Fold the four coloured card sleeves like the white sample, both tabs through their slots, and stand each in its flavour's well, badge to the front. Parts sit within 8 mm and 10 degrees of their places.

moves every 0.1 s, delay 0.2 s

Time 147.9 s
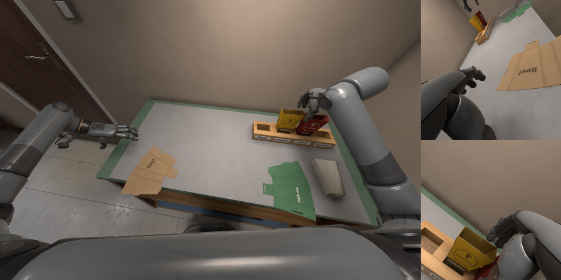C555 R595602351502600502515498599062t517507624i527586624m506586624r484586621e614594248 L395640339515599504405515475096t517537606i532370607m506369607r479369604e382581251

R439502482
R439502482
R439502482
R438503482500498501500
R439504482499495501500
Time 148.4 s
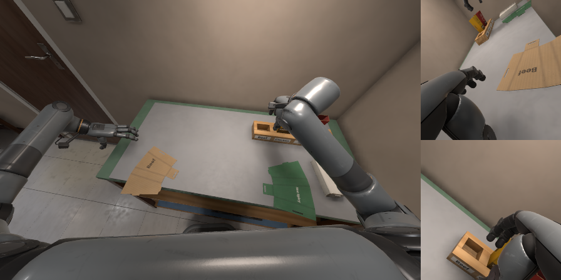C555 R562603341502600502516497599062t517507624i527586624m506586624r484586621e609598253 L395640339515599504405515475096t517537606i532370607m506369607r479369604e382581251

R442507483499488500500
R446512484499478500500
R454516486499471501500
R461517488499468501500
R466517490499467501500
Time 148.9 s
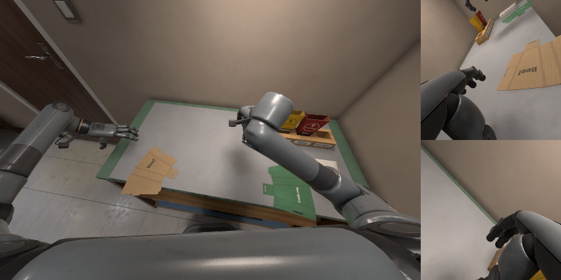C555 R531607332502600502492498600062t517507624i527586624m506586624r484586621e600602263 L395640339515599504405515475096t517537606i532370607m506369607r479369604e382581250

R468518491499466501500
R467518491499466500500
R467518491499466500500
R466518491499466501500
R466518491500466501500
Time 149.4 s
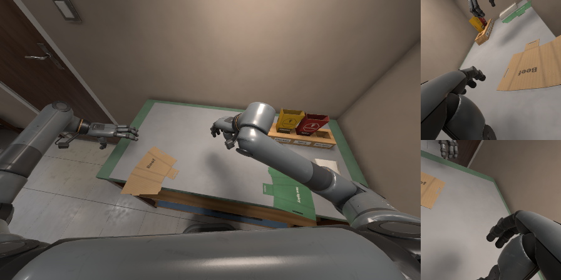C555 R512616326501600500436500577062t517507624i527586624m506586624r484586621e600601264 L395640339515599504405515475096t517537606i532370607m506369607r479369604e382581251

R466518491500466501500
R466518491500466501500
R466518491500467501500
R466518491500467501500
R465518491500467501500
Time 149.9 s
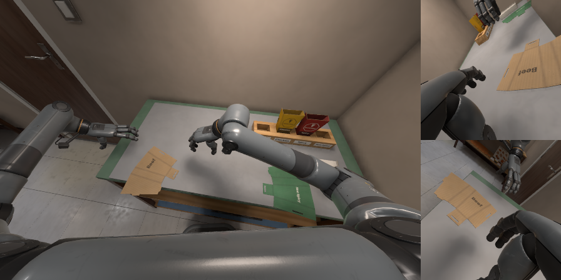C555 R493626320501600500403501524062t517507624i527586624m506586624r484586621e594599274 L395640339515599504405515475096t517537606i532370607m506369607r479369604e382581250

R464518491500466500500
R464518490500466500500
R465518490500467501500
R465518489500468501500
R465517490500469500500
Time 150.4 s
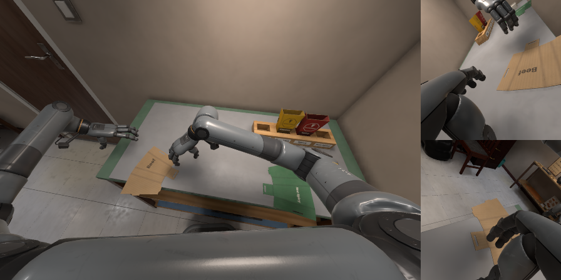C555 R474636315500600500407500462062t517507624i527586624m506586624r484586621e577596288 L395640339515599504405515475096t517537606i532370607m506369607r479369604e382581250

R468516491500472500500
R473514492500476500500
R480510494500481500500
R486507495500486501500
R492504497501492501500
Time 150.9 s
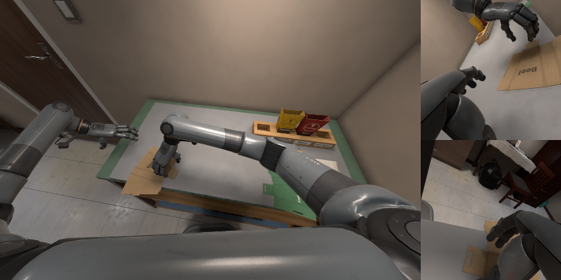C555 R457645310500600500439500421062t517507624i527586624m506586624r484586621e552591296 L395640339515599504405515475096t517537606i532370607m506369607r479369604e382581250

hold
R500500500500500500500
hold
hold
Rt500499500i500501501m500499500
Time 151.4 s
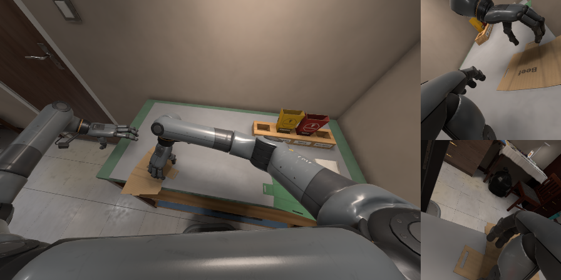C555 R454647309500600500447500415062t517507624i527586624m506586624r484586621e544590296 L395640339515599504405515475096t517537606i532370607m506369607r479369604e382581250

Rt500495500i501506501m500487496r501492499
Rt500487500i501510501m500470481r503469487
Rt500484499i501515499m500462460r503459468
Rt500486498m500474459r502466455
Ri501507498r501485464
Rm500498490
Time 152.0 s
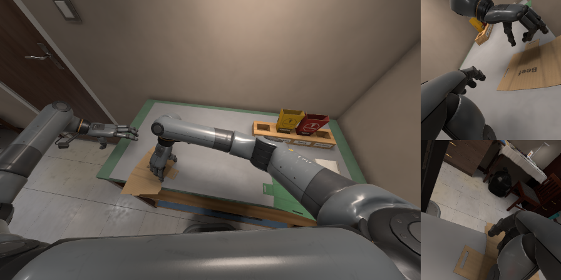C555 R454647309500600500447500415067t517491623i529603625m506546586r487543588e544590296 L395640339515599504405515475096t517537606i532370607m506369607r479369604e382581250

Rm500500496r500499493
Rm500500498r500501496
Rt500507501i499495501r500501497
R501502500t500513502i499488502
R502504500t500515499i499484498
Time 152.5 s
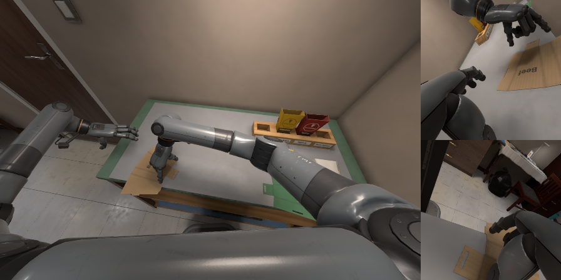C555 R454647309500600500447500415070t517488622i529605624m506544575r487540568e544590296 L395640339515599504405515475096t517537606i532370607m506369607r479369604e382581250

R503506500t500513493i499487495
R504506500t500510493i499491494
R503506500t500509499i499492500m500500499r500500498
R503506501t500501498i500498496m500499500r500500499
R502507501t500504499i500496499m500500499
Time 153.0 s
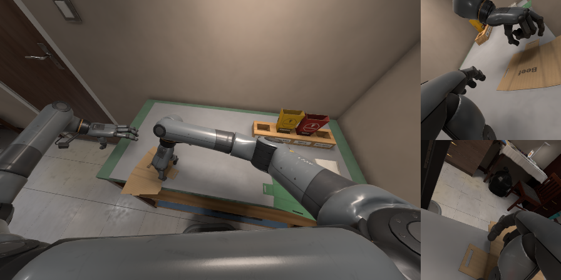C555 R456649309500600500447500415038t517509618i527584620m506544575r487540567e544591296 L395640339515599504405515475096t517537606i532370607m506369607r479369604e382581250

R502507500t500511498i499490498m500500497r500500498
R501506500t500498497i500502498m500500501r500500501
R502506500t500500501i500499499m500500501r500499500
R501505500t500491500i501507499m500500502r500500502
R500505500t500498500i500501500
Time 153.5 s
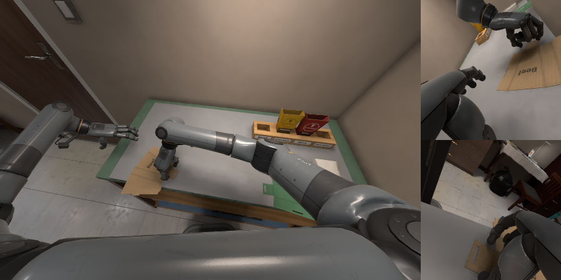C555 R456653310500600500447500415030t517515616i527578617m506543574r487540566e545592295 L395640339515599504405515475096t517537606i532370607m506369607r479369604e382581250

R500504499t501505499i500496499m500500497r500501498
R500504499t500499500i500501500m500501500r500499500
R500503500t500497498i500504499m500500501r500500501
R500504500
Rt499496498
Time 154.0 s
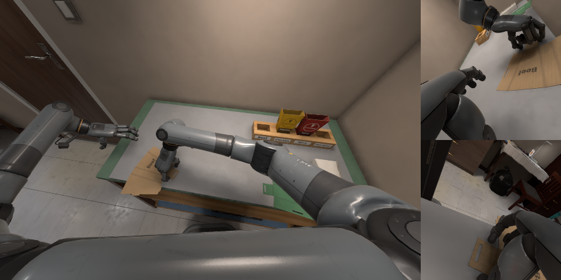C555 R456655310500600500447500415034t517512616i527581617m506544574r487540566e544592294 L395640339515599504405515475096t517537606i532370607m506369607r479369604e382581251

Rt499496499
hold
Rt500499500
Rt500503498i500499498
R501504500t501507494i500496494
R501507500i500495494
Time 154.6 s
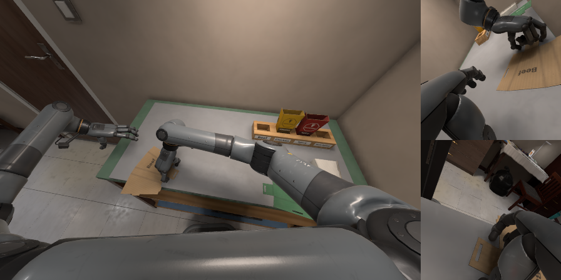C555 R456655310500600500447499415038t517508614i527582615m506544575r487540567e544593294 L395640339515599504405515475096t517537606i532370607m506369607r479369604e382581251

R500506500t500505496i499495496
Rt500505499i500495499
Rt500505500i500495500
Rt500505500i500495500
Rt500502500i500498500
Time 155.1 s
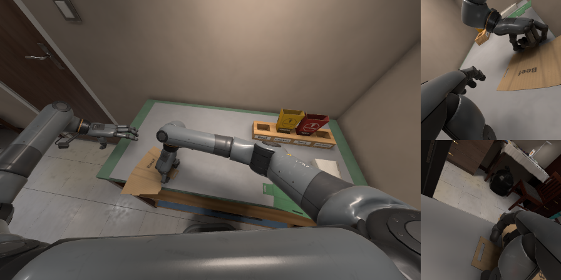C555 R456657309500600500447499415027t517517607i527577609m506544575r487540567e543593294 L395640339515599504405515475096t517537606i532370607m506369607r479369604e382581251

Rt500501500m500500499r500500499
Rt500502499i500496499m500500497r500500497
hold
Rt500503499m500500497r500500497
Rm500500497r500500497 Lt511493505i500498499m500499500
Lt540469511i501495497m500495501r500498499
Rm500500497r500500497 Lt562432501i501491494m500490500r500495498
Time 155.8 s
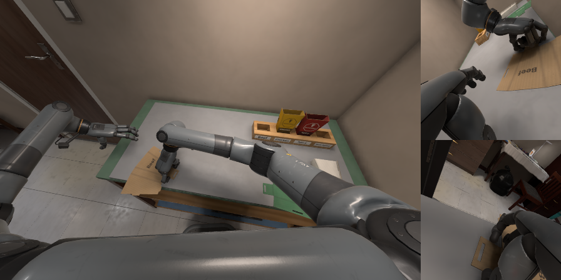C555 R456657309500600500447500415025t517518607i527575608m506544571r487541563e544593294 L395640339515599504405515475096t520535608i532370606m506368607r479369604e382581251

Lt551401477i501490492m500482494r499490495
Rm500500497r500500497 Lt507396459m500485494r499490495
Lt480428466i500496496r500495498
Lt473464484r500499499
Rm500501498r500501499 Lr500499499
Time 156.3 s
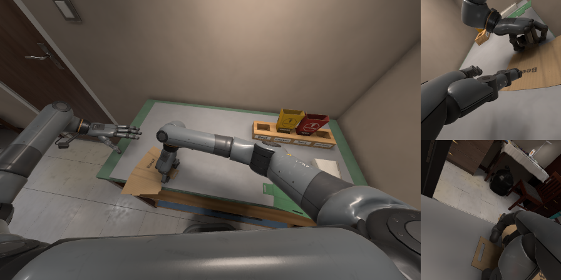C555 R456657309500600500447499415025t517518607i527575608m506544567r487541559e543593294 L395640339515599504405515475049t582419583i533358598m506348602r478357598e382581251

Lt492495499
R501497501500500498500 Lt495497499
R501493501499500497500
R504492503499499497500
R510494505499497497500
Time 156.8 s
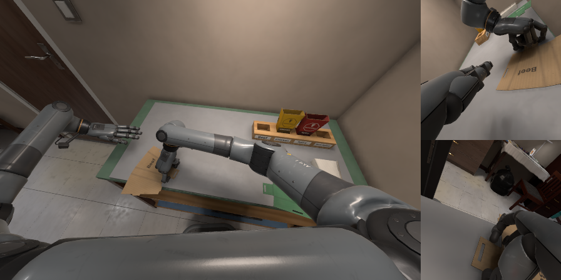C555 R457657310501600499447500415025t517518607i527575609m506545565r487542558e543593294 L395640339515599504405515475029t559397574i533357596m506347602r478356597e382581250

R518497509499494498500
R525499513500492500500 Lt501501500
R532500517500490500500
R537500520500488500500 L501500500t499500500
R542500523500486500500 L511502497t499500500
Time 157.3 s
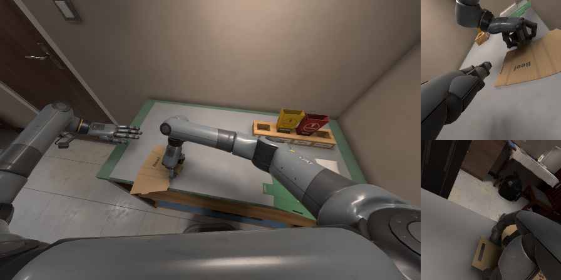C555 R466655314504600499456501410025t517518607i527575609m506545565r487542558e545591296 L395640339515599504405516475028t558397574i533357596m506347602r478356597e382581250

R546500524500485499500 L525505493
R547500524500485499500 L539508490
R547500525500484499500 L549511487
R546500525500484499500e512488507 L556513485e500506485
R547500526500484499500 L561514484e501506488
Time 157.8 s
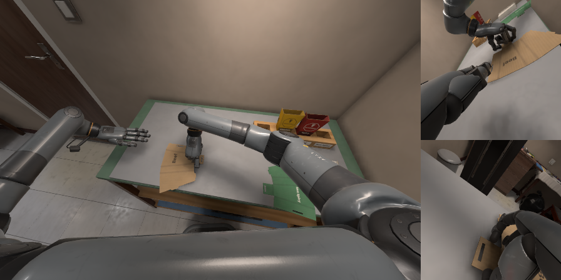C555 R490655327505600500481501402025t517518607i527575609m506545565r487542558e554587299 L407642336515599504404515475028t558397574i533357596m506347602r478356597e382582246

R547500525500483500500 L563514484500500500500
R546500524500483500500e511488506 L563513484
R543500523500484499500e509483508 L562513484
R539500521500486499500e508486506 L560513484
R534500518500487500500 L553512486
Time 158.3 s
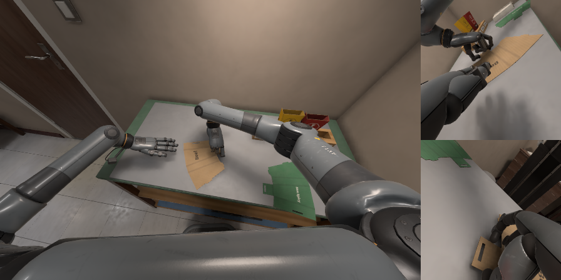C555 R515655340504600501512500401025t517518607i527575609m506545565r487542558e561581302 L440650327514599504404515474028t558397574i533357596m506347602r478356597e383587240

R528500515500489500500t502504500i500496499r500501500 L545509489
R519505510500493501500 L535507491
R509510505499497504500 L524505493
R502509501 L513503496
hold
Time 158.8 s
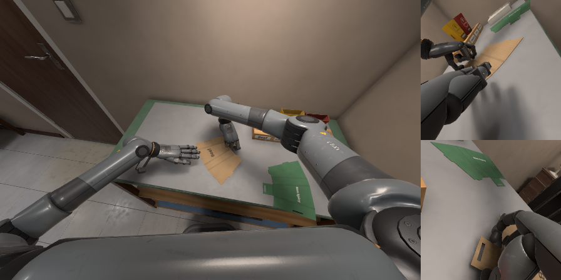C555 R530656348502600501531500405025t518518608i527575609m506545565r487542558e564577303 L465655321515599504405515474028t558397574i533357596m506347602r478356597e388595241

R499502499500500500500
hold
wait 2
L500500500e503504498
L501500500e511514492
Le518521488
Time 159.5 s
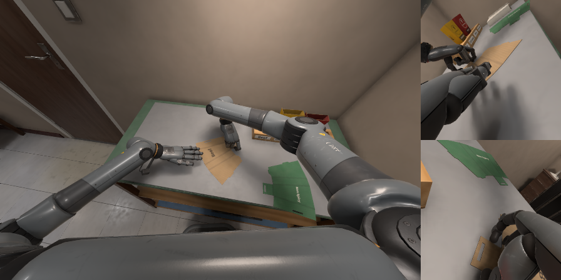C555 R530657348500600500531500405025t518518608i527575608m506545565r487542558e564578303 L467655320515599504405516474028t558397574i533357596m506347602r478356597e389596242

Le521524487
Le523524488
L500501500e522519490
Le513510495
hold
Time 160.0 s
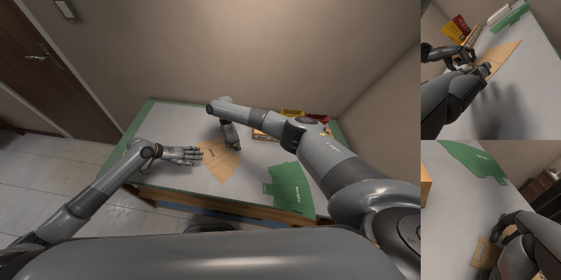C555 R530657348500600501531500405025t518518608i527575608m506545565r487542558e564578303 L467655320515599504405516474028t558397574i533357596m506347602r478356597e400608235

hold
hold
R500500500t500502500i500497500 L504507502
R500498500t500501500i500499500 L507515505500501500500
R500496500t500499500i500501500 L506518505
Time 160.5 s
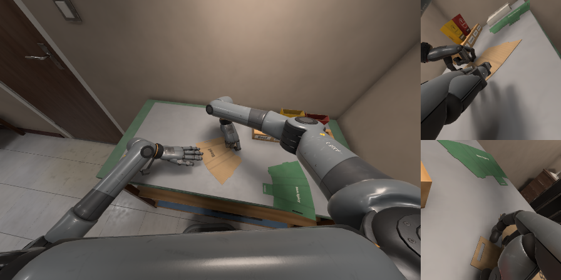C555 R530657348500600501531500405025t518518608i527575608m506545565r487542558e564578303 L467656320515599505405516474028t558397574i533357596m506347602r478356597e401609234

R500494500t500498500i500502500 L503518502
R500490500t500497500i500503501 L501515500
R499485499t500493505i500505506m500499504r500499504e506489504 L500512499
R500481500i500505506m500499507r500499505 L500509499
R501480501499501500500i500504505m500499507r500499505 Lm500504505
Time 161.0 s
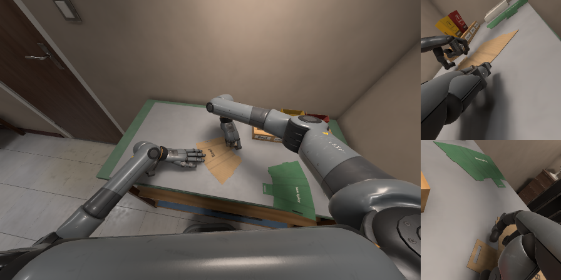C555 R530654348500600501531500405029t518515608i527578610m506545565r487542558e566577304 L469664322516599505405517475030t558397574i533356596m506345598r478355596e404611236

R501488501499507500500t499498503i500502502m500500505r500499505 Li500502502
R501496501500515500500t499499502m500500503 Lm500505506
R501500501500522501500m500500502 Li500503503m500506507r500502503
R501501501499527501500 Lm500507508
R501501501499531501500 Li500503504r500503503
